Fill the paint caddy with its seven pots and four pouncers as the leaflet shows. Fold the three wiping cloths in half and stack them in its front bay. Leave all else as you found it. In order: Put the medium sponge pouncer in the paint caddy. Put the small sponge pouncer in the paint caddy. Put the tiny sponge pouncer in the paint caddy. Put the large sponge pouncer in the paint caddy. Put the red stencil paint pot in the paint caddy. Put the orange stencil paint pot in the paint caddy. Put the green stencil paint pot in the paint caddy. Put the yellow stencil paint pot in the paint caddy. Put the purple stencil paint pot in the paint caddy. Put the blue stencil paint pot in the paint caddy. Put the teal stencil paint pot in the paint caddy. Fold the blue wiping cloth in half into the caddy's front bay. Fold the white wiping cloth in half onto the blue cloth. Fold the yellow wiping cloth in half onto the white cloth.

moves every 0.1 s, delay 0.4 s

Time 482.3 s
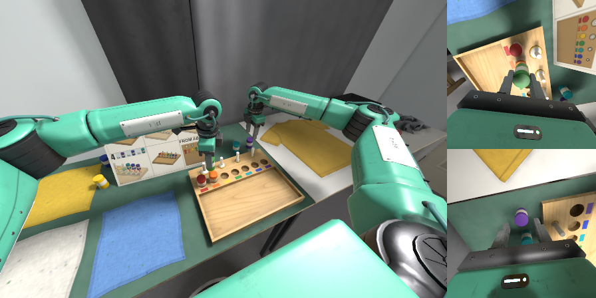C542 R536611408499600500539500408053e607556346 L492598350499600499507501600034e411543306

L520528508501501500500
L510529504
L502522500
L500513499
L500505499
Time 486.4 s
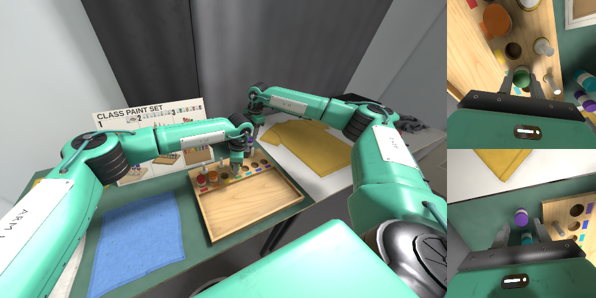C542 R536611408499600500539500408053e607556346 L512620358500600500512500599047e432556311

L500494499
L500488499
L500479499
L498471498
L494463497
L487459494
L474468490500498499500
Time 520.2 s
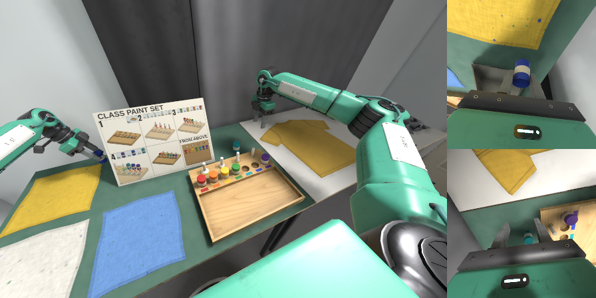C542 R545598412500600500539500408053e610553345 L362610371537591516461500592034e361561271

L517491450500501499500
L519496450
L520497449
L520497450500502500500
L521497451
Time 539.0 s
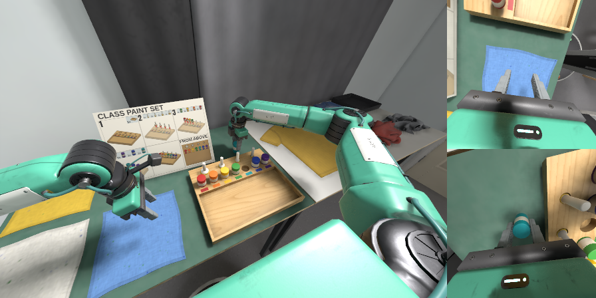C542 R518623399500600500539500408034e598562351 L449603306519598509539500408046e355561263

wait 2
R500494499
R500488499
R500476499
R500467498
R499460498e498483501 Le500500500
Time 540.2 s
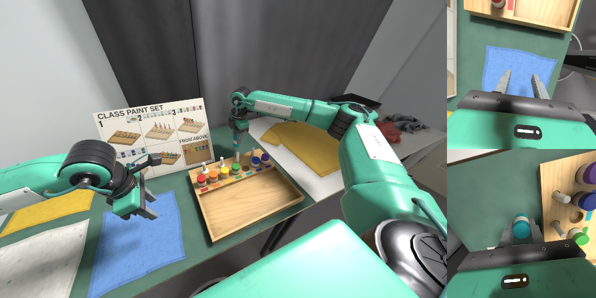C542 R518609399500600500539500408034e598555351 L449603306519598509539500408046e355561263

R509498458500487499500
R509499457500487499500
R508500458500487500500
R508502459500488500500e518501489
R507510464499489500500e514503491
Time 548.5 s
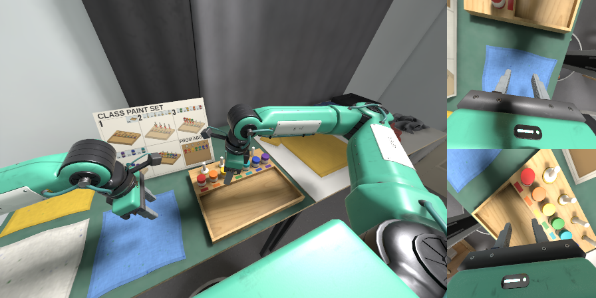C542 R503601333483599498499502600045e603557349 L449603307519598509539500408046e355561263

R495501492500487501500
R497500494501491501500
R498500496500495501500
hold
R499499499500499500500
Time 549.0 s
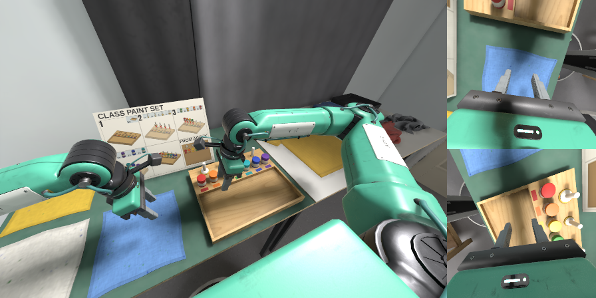C542 R499602328481598493467501595045e600557351 L449603307519598509539500408046e355561263

R500499499
hold
hold
hold
B500504500
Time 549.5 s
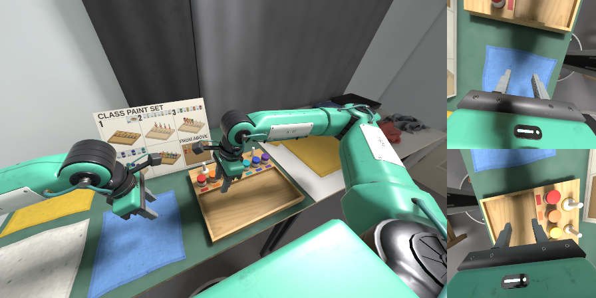C542 R498603327481598492461500592045e599558351 L449603307519598509539500408046e355561263

B500517501
B499533501
B499543501
B499543502
B499532502
B499516501
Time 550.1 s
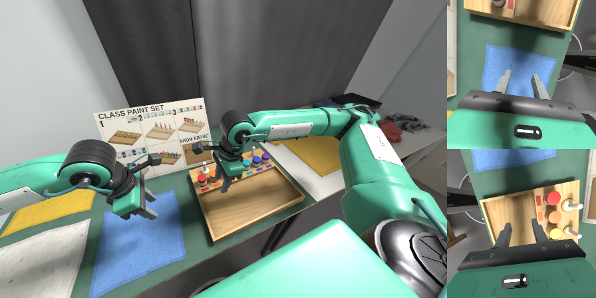C542 R497603327480598492461500592045e595558350 L448603306519598508539500408046e351561261

hold
hold
hold
hold
hold
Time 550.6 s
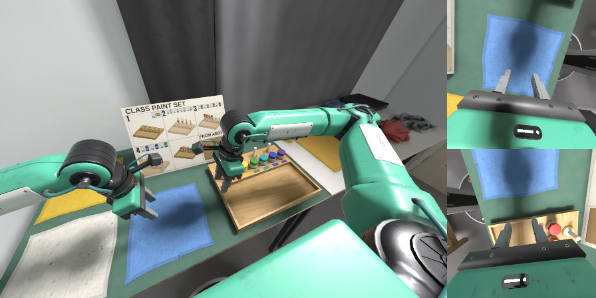C541 R499602328482598492461500592045e601558352 L450603307520598509539500408046e358561265

hold
hold
hold
hold
hold
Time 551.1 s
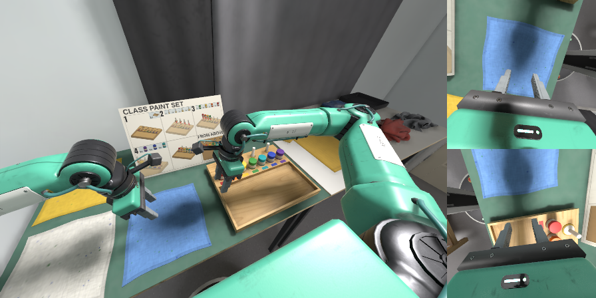C542 R498603327481598492461500592045e599558351 L449603307520598509539500408046e356561263

R500498499 L500498499
R500493499e499494500 L500493499e500494500
R500485499e499487500 L500485499e500487500
R500477499e499481500 L500478499e500481500
R500472499e499477500 L500473499e501477501
R500475499e499478500 L501475499e500477500
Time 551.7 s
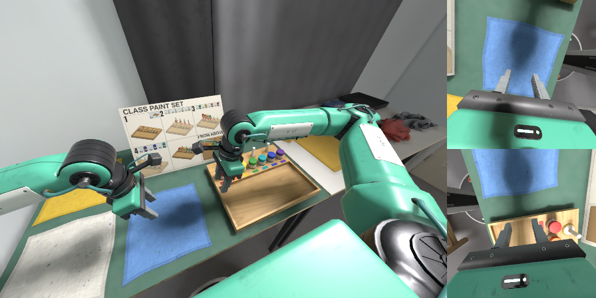C542 R498602327481598492461500592045e599557351 L449602307519598508539500408046e355560263

R500478499e499479500 L500477499e500479500
R500479499e500479500 L500479499e499479499
R500478499e500478500 L500478499e500479500
R501479498e500480500 L500479499e500480500
R501480499e500482500 L500480499e500482500
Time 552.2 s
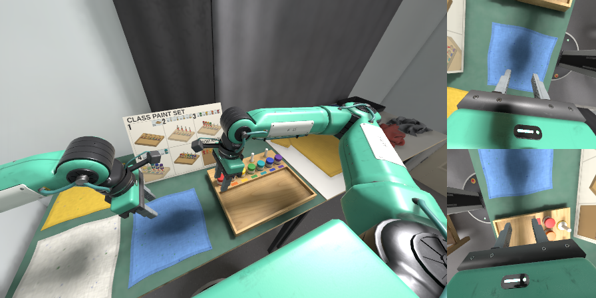C542 R498601327481598492461500592045e599557351 L449601307519598509539500408046e355560263

R500481499e499483500 L500481499e501482500
R500482499e499481500 L501481499e500482500
R500485499e500483500 L501485499e500484500
Re500489500 L500492498
L500498498
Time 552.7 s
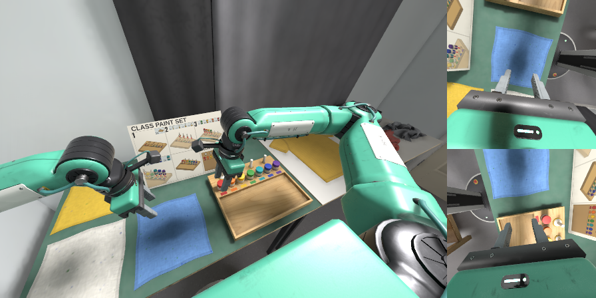C542 R498601327481598492461500592045e599557351 L449601307519598509539500408046e355560263

hold
hold
R500498498
hold
R498501497 L498501498
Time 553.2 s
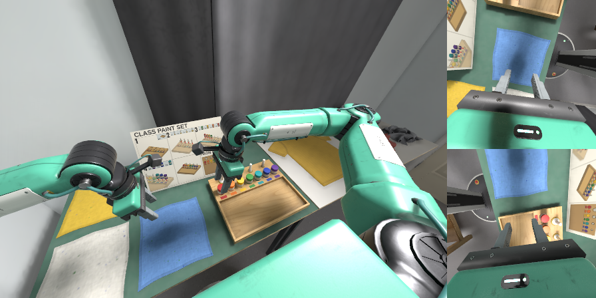C542 R498603327481598492461500592045e599558351 L449603306519598509539500408046e355561263

R494504497 L494504497
R487509494 L488509495
R481514492 L482514492
R477517490 L478518491
R476518489 L477519490
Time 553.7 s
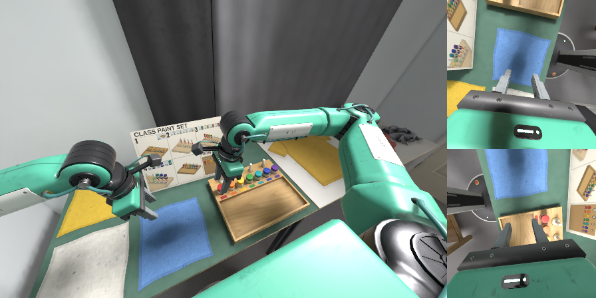C542 R497604327481598492461500592045e598558352 L448604306519598509539500408046e355562262

R476519489 L477519491500501500500
R477519489500501500500 L477519490
R477518490 L478518491
R478517490 L480517491500500501500
R483513492 L484513493
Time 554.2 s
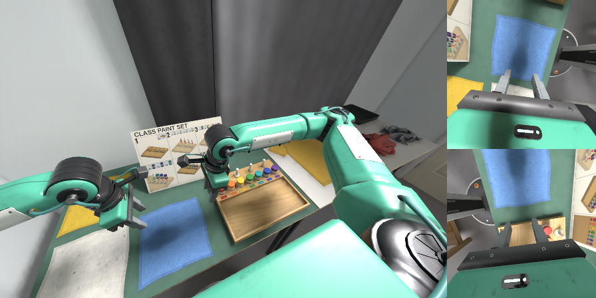C542 R486613322481598492461500592045e584563357 L438613302520598508539500408046e349567249

R489509495 L489509495
R495504497 L496504497
R499501498500500501500
L501499500
hold
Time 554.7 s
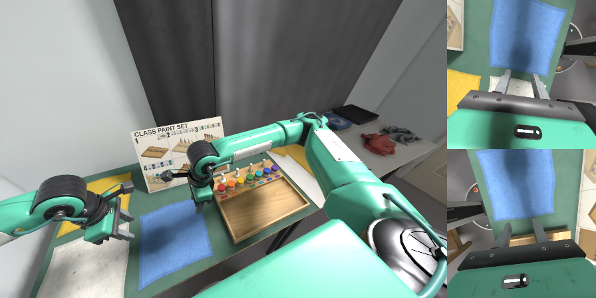C542 R476621319482598492461500592045e572569359 L428621299519598508539500408046e346569237

hold
hold
hold
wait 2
R502500500 L502499500
L503499500
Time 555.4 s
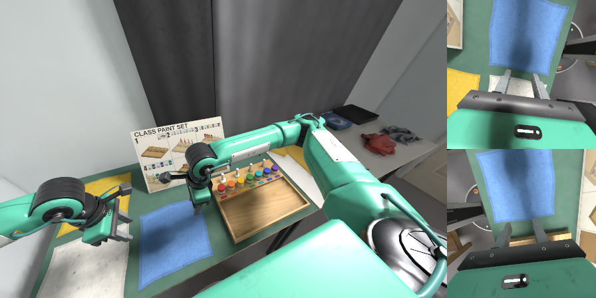C542 R475621318481598492461500592045e571569359 L427622299519598508539500408046e345570236

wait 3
R501503499 L501504499e500499501
R501509499 L501509499
R501518500 L501517499
R501525500 L501524499
R501529500e503513498 L501529500
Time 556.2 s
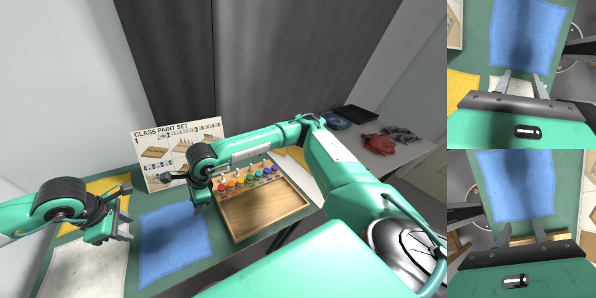C542 R476622318481598492461500592045e572570359 L428622299519598508539500408046e345570237

R501530500 L501530500
R502530500 L502530499
R502531499 L502530499500500500497
R502530500 L502530499
R501528500 L501528500
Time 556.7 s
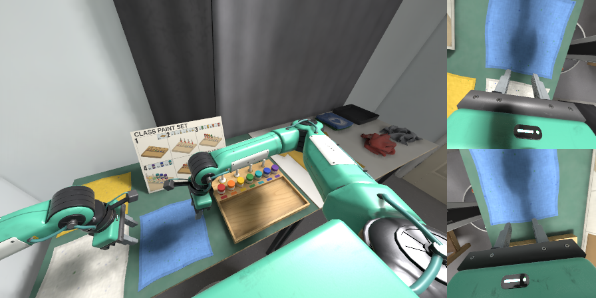C542 R476633319481598492461500592045e573576358 L428633299519598508539500408046e346575236

R501521499 L502521499
R501513499 L501512499
R501505500 L501505499
hold
hold
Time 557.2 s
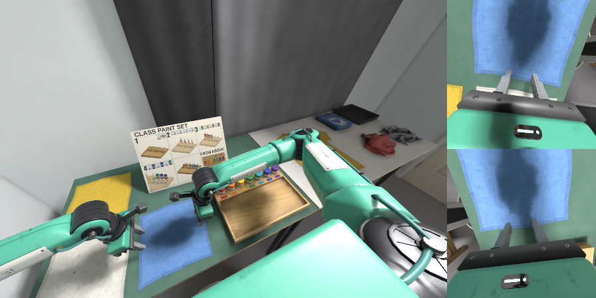C542 R476649319481598492461500592045e573584355 L429649299519598508539500408043e348582236

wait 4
R501500499
R501501499 L501501500
R500503499 L501503500
R500505499 L501505499e500499502
R501506499 L500505499
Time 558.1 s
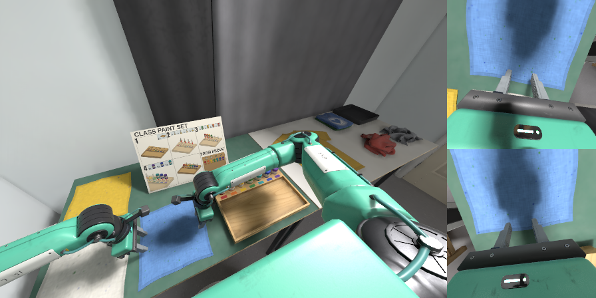C542 R476652319481598492461500592045e573585355 L429651299519598508539500408043e348583236

R501506499 L500506500
R501506500 L501507500
R500507500 L501507499
R500506499 L501505499
R501505499 L501505499
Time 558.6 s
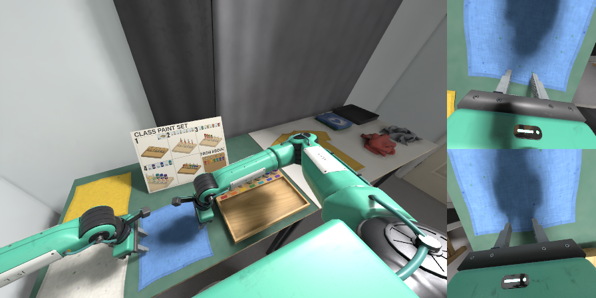C542 R476654319481598492461500592045e573587355 L429654299519598508539500408043e348583236

R501503499
L501502499
R501501500500500500497
R501501500500500500496 L501500500
hold
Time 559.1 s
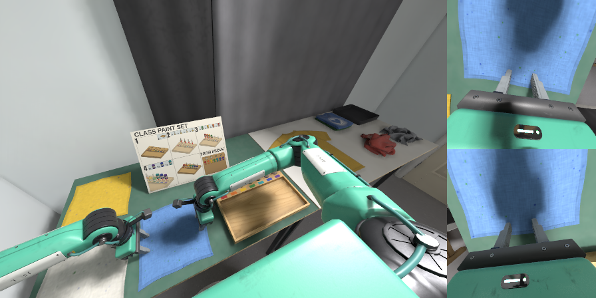C542 R476657319481598492461500592045e573588354 L429657299519598508539500408043e349585236

R501501499500500500503
hold
hold
hold
hold
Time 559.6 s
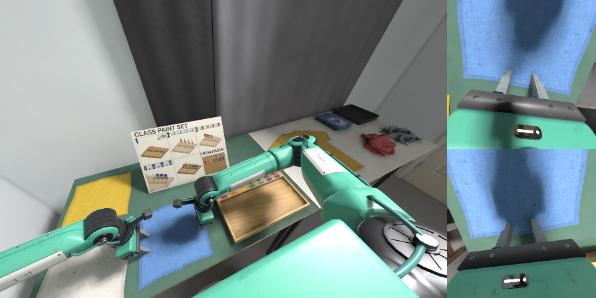C542 R476658319481598492461500592044e573588354 L429658299519598508539500408043e349585237

R501502499 L501501500
R501503499 L501502500
hold
hold
L501502500501500500500
hold
hold
R501503499500500500494 L501502500500500500495
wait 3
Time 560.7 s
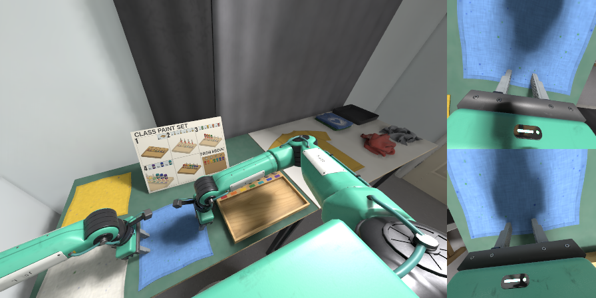C542 R476658319481598492461500592043e573589355 L428658299519598508538500408043e349585237

hold
L501502500501500500490
R501503500500500500496 L500502500501500500496
L500502500501500500505
hold
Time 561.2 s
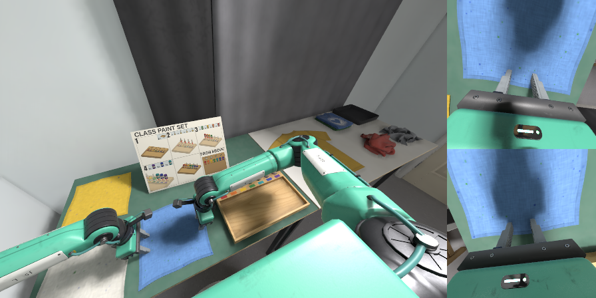C542 R476658319481598492461500592038e573589355 L429658299519598507538500408039e349585237

hold
hold
hold
hold
hold
hold
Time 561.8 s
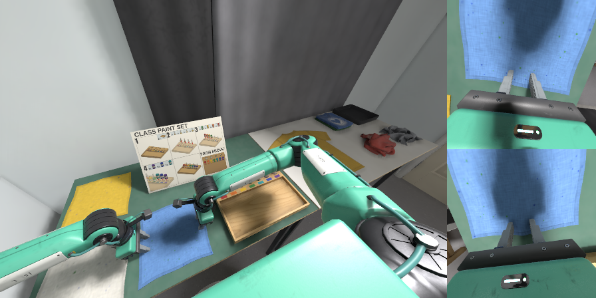C542 R476658319481598492461500592035e573589354 L428658299519598508538500408036e349585237

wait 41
R501503500500501500494 L501502499500500500494
hold
hold
hold
hold
hold
R501500500 L501499500500500500500
hold
hold
hold
L500500499
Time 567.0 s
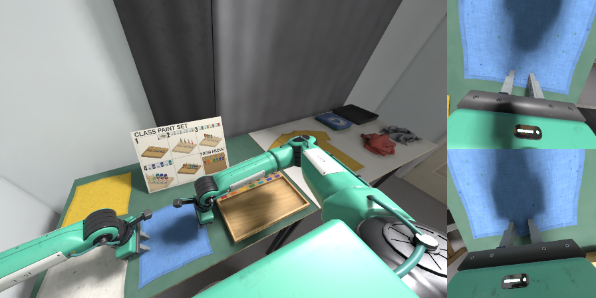C542 R476657319481598492462500593029e573589354 L429657299520598508538500407030e349585237

hold
L501501499
R500502499500500500494 L501503499500500500494
hold
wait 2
R501502500500500500496 L500503500500500500496
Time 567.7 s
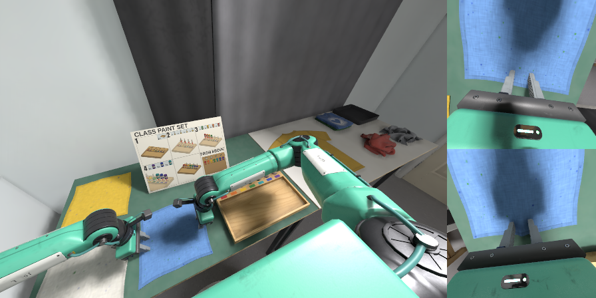C542 R476658319481598492462500593028e573589354 L429658299520598508538500407026e349585236

hold
hold
R501502499500500500495 L500503500500500501495
hold
L500503501
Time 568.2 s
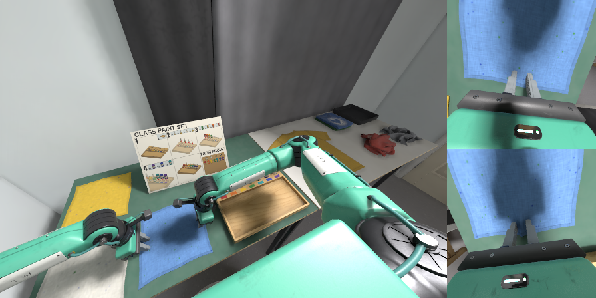C542 R476658319480598492462500593020e573589354 L429658299520598508538500407021e348585237

R500503500500500500495 L500503501501500500494
hold
hold
hold
hold
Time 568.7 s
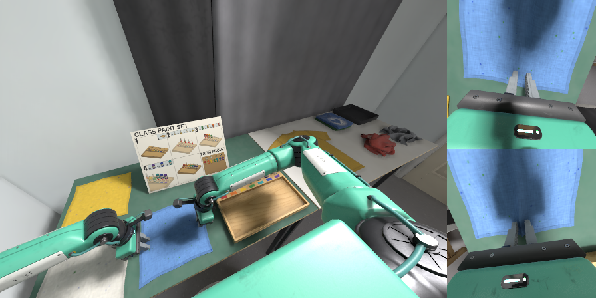C542 R476658319480598492462500593011e573589354 L429658299520598508538500407012e348585237

hold
R500500500 L500500500500500500500
hold
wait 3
R501500499500500500497
R501500499500500500492 L501498500
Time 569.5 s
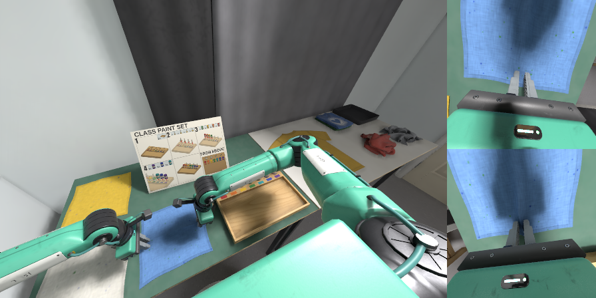C542 R476657319480598492462500593011e573589354 L429657299520598508538500407011e349585236

L501496500500500500519
R500501500 L501495499
L501494499500500500540
L501496500500500500540
L500498500500500500540
L500500500500500500540
